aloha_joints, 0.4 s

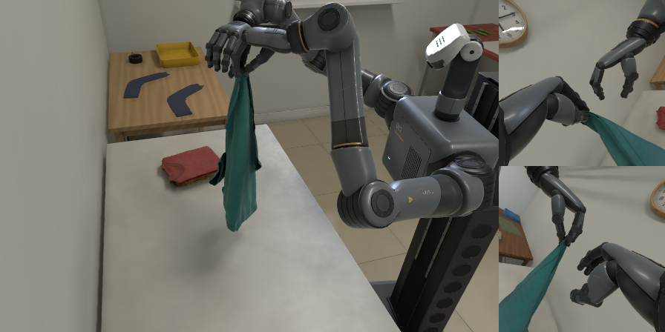R joints 88 66 -40 92 112 -54 -5, 621 -67 1309, 30 48 -83, 43 70 56, 41, tips 17 18 124, 26 75 125, 6 76 125, -15 76 121. L joints 86 39 -24 103 49 -93 40, 589 27 1345, 47 -19 -86, -80 32 -50, 0, tips 15 -40 125, 24 -53 126, 6 -52 126, -13 -48 121. Torso joints 574. Base. Camera 657 858 1671, -8 -81 -58, -100 9 2
[1.502, 0.673, -0.415, 1.805, 0.855, -1.622, 0.707, 0.00, 0.015, -0.040, 0.125, 0.024, -0.053, 0.126, 0.006, -0.052, 0.126, -0.013, -0.048, 0.121, 1.534, 1.155, -0.698, 1.608, 1.955, -0.950, -0.094, 0.43, 0.017, 0.018, 0.124, 0.026, 0.075, 0.125, 0.006, 0.076, 0.125, -0.015, 0.076, 0.121, 0.574, 0.000, 0.000, 0.000]

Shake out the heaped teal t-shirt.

[1.502, 0.673, -0.415, 1.805, 0.855, -1.622, 0.706, 0.00, 0.019, -0.065, 0.115, 0.023, -0.039, 0.119, 0.006, -0.041, 0.121, -0.012, -0.049, 0.121, 1.534, 1.155, -0.698, 1.609, 1.955, -0.950, -0.094, 0.43, 0.017, 0.018, 0.124, 0.026, 0.075, 0.125, 0.006, 0.076, 0.125, -0.016, 0.076, 0.121, 0.574, 0.000, 0.000, 0.000]
